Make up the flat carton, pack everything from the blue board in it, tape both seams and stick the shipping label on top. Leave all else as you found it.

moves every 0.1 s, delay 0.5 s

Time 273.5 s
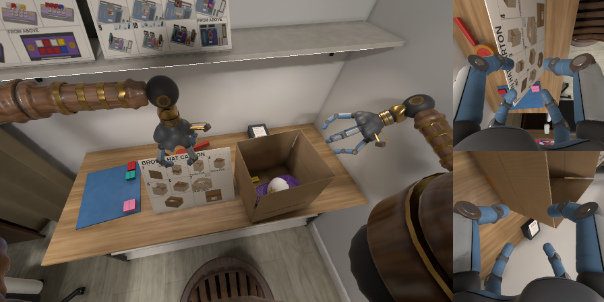C552 R621646382430571511462450578099t500440679i559500679m500559679r440500679e659605270 L455634352495600504576506436078t500549679i549500679m500451679r452500679e362555314

L442522487499524501500
L446529487499529501500e483513456
L450531488498531501500e488511464
Re499500503 L454531489498531501500e491510469
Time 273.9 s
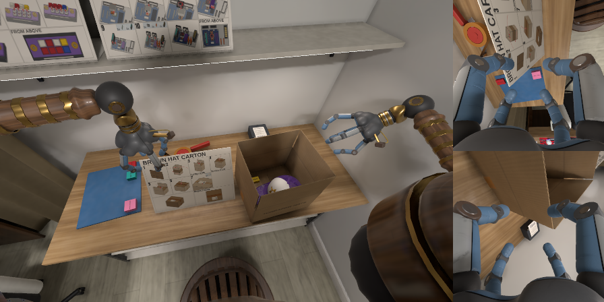C552 R622646383430571511462450578099t500440679i559500679m500559679r440500679e661605271 L426635347496600504570505429078t500549679i549500679m500451679r452500679e344555290

L456531490499531501500e493509472
L462532491499531501500e494509477
Re500499502 L470532492499532501500e497511485
L480533494499532501500e499511494
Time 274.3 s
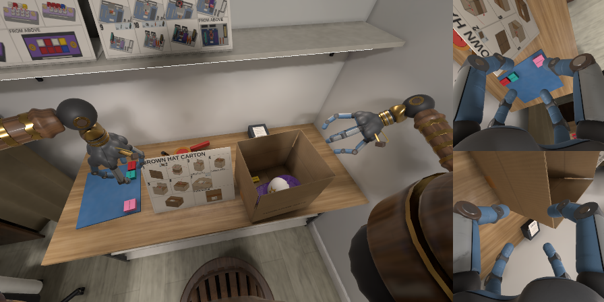C552 R622645383430571511462450578099t500440679i559500679m500559679r440500679e661605271 L401645342497600503538504408078t500549679i549500679m500451679r452500679e333559267

L489533497499531500500e501510503
L495534498499531500500
L498533499500531500500
L500534499500531500500
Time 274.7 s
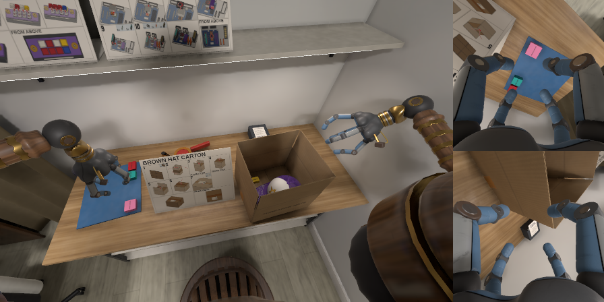C552 R622646383430571511462450578099t500440679i559500679m500559679r440500679e660605271 L383661339498600502491502400078t500549679i549500679m500451679r452500679e329564254

L499533499500531500500e503511511
L499532498500530500500e503509511
L498530499500528500500e503510510
L499526499500524500500e503509510
